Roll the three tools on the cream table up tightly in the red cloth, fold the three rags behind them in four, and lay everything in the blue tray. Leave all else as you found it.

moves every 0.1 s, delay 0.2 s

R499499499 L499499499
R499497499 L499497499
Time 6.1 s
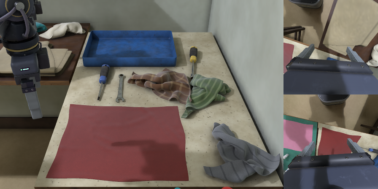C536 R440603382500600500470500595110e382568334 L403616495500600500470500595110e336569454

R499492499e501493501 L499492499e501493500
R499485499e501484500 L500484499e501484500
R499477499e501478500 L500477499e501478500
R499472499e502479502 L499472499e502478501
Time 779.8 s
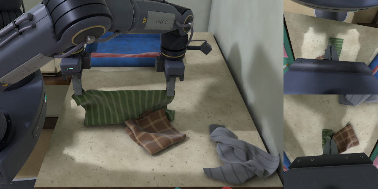C536 R521629422500600506507506400003e474543363 L456624415500600506493495600002e426511460

R500507491 L499509490
R500507491502500500500 L499510490
R500509490 L500511490
R500509490 L500511489
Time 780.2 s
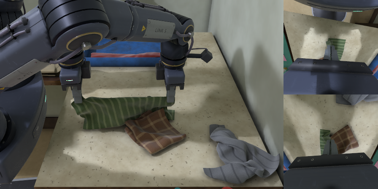C536 R522632419501600509507509401003e474544358 L456627411500600509493491599002e429514453

R500509491499500499500 L499511491499500501500
R500508494497500499500 L499511494497500501500
R500508498494500500500 L499511499494500500500
R499508502492500500500 L499511504492500500500
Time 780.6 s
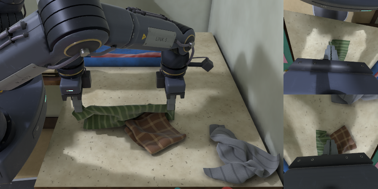C536 R522636415501600509507509401003e474545357 L456632407500600509493491599002e432516449

R499507506491500500500 L498510510491500500500
R500505508491500499500 L498508513491500500500
R500505510492500499500 L498507514492500500500
R500504510493500499500 L499507514493500500500
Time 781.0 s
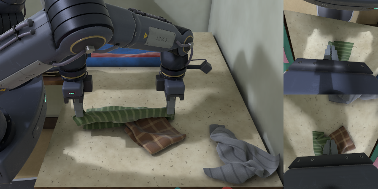C536 R522639415500600498507498400003e475546364 L456636409500600498493502600002e434516455

R499504509494500500500 L499506513494500500500
R499504509494500500500 L498505512494500500500
R499503506 L498503509496500500500
R499501504497500499500 L498502506
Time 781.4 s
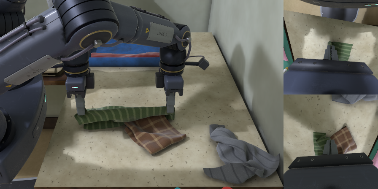C536 R522641419500599489507489401003e476549373 L456639414500599488493512599002e435517462

L499501502499500500500
hold
hold
hold
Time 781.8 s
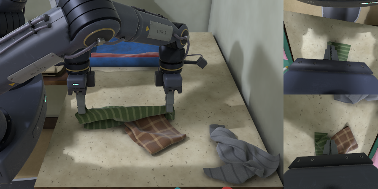C536 R522642421501599485507485401003e476549375 L456640416500599485493515599002e436517464

R500498499501500500500 L498498499
R500496498 L498496498501500500500
R499493496502500500500 L498492496503500500500
R499490494504500500500 L499489494504500500500
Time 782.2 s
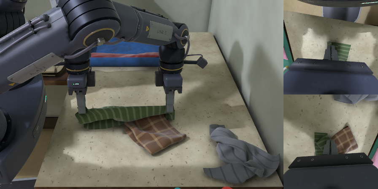C536 R522641420501599486507486401003e476549374 L456639416500599485493515599002e435517464

R499487492505500500500 L499487493504500500500
R499485490505500501500 L499486493505500500500
R499485491505500501500 L499485492505500500500
R499485490505500500500 L499484492505500500500
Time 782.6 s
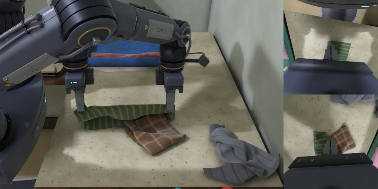C536 R522637417500600492507492401003e475546368 L456634413500600491493509599002e432515461

R498486490506500500500 L499485491506500500500
R498487489506500500500 L499487490506500500500
R499489487506500500500 L499490488506500500500
R499492485506500500500 L499493486506500500500e503504485
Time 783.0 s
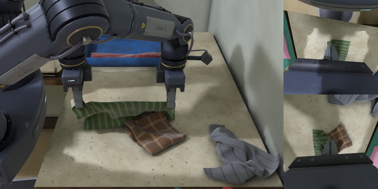C536 R521631413500600500507500400003e472542360 L456628410500600499493501600002e429513458

R499495483507501501500 L498495484507500500500
R500496482507500500500 L499496482507500500500
R499497483506500500500 L499497483506500500500
R499497486505500500500 L499498486505500500500
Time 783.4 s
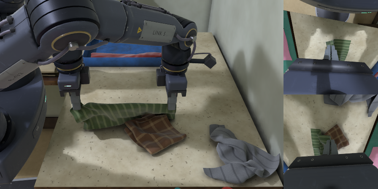C536 R521629406500600509507509401003e470540350 L456626403500600509493491599002e430515450

R499497491504500500500 L498498491504500500500
R500498495503500500500 L499499495
L499499498501500500500
R499499500
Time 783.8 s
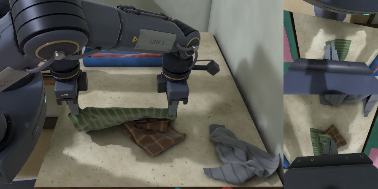C536 R521628402500599515507515401003e468539345 L456625398500599514493486599002e430517444

hold
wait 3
R500500500 L499501500
R500501499499500500500 L499502498499500500500
R500503497 L500504495498500500500
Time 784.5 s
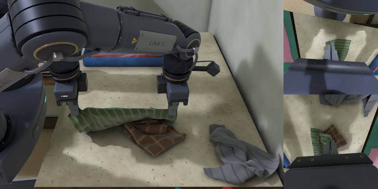C536 R521628402500599515507515401003e468540344 L456625398500599515493485599002e430517444

R500504496498500499500 L500506493497500500500
R500506494497500499500 L500508490497500500500
R500506494496500500500 L500509489497500500500
R500507493496501500500 L500510488496500500500
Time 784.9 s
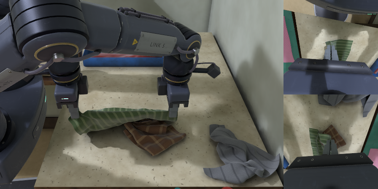C536 R522630400500599513507513401003e468540345 L457628396500599512493488599002e432518442

R501507494496500500500 L501509489496500500500
R501506494497500500500 L500508491497500500500
R500505495497500500500 L500508492497500500500
R500503496 L500505494
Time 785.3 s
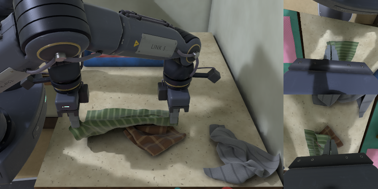C536 R522633397500600508507507401003e469541346 L457632391500600507493493599002e434521439

R500502499499500499500 L499503496
hold
hold
hold
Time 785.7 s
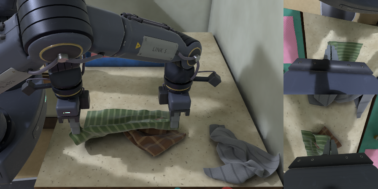C536 R522635396500600505507505400003e469541346 L457634389500600505493495600002e435522438

R499499501499500500500 L499499502498500500500
R499499501497500500500 L499499503497500500500
R499499503495500500500 L499499504495500500500
R499499504493500500500 L499499506493500500500
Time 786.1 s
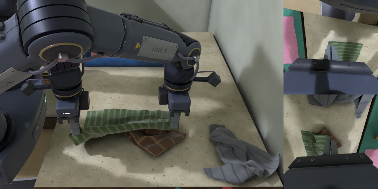C536 R522635396500600505507504400003e470541347 L458634389500600504493496600002e435521439

R499499505491500500500 L499498507491500500500
R500499505490500500500 L499498508490500500500
R500499505489500500500 L499498508489500500500
R499499505489500500500 L499499509489500500500
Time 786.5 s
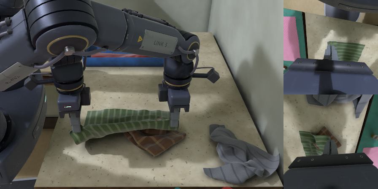C536 R522635397500600494507494400003e471541354 L458634391500600494493506600002e436519447

R499499505489500500500 L499498509490500500500
R499499506490500500500 L499499509490500500500
R500500506490500500500 L499500510490500500500
R499500507490500500500 L499500511490500500500
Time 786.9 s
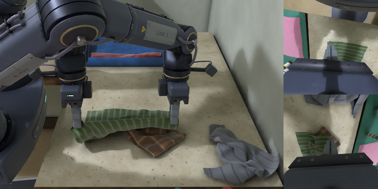C536 R522634399499598479507479402003e473542363 L458633394500598479493521597002e437518457

R500501507490500500500 L499501512491501501500
R499501508491499499500 L499501512491501500500
R500501508491499499500 L500502512491500500500
R499501508491500500500 L499502512491500500500
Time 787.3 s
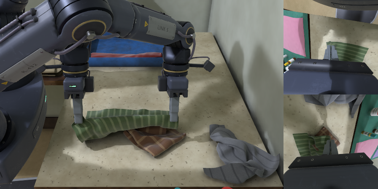C536 R523635402499594466507466406003e474545372 L458634399499594466493534594002e439519468

R500502508491500500500 L499502513491500500500
R500502508492500500500 L499502513492500500500
R499502508492500500500 L499503514492500500500
R499503509492500500500 L499504515492500500500
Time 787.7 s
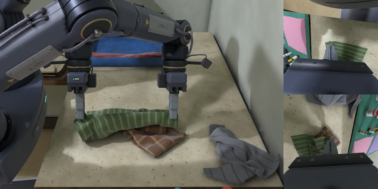C536 R523636405499589455508455411003e475549381 L458634404500589454493545589002e442523480

R500504510492500499500 L500505515492500500500
R500504509493500499500 L499505515493500500500
R499503508494500500500 L499505514494500501500
R499502507495500500500 L499504512495500501500
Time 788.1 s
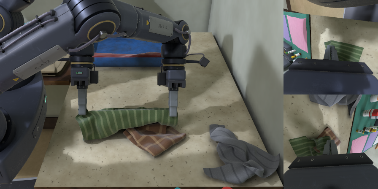C536 R523637409500584445507445417003e475555390 L458636410500583445493555583002e444530494

R499502505496500500500 L499503508496500500500
R500501503497500500500 L499501505497500500500
L499500502
hold
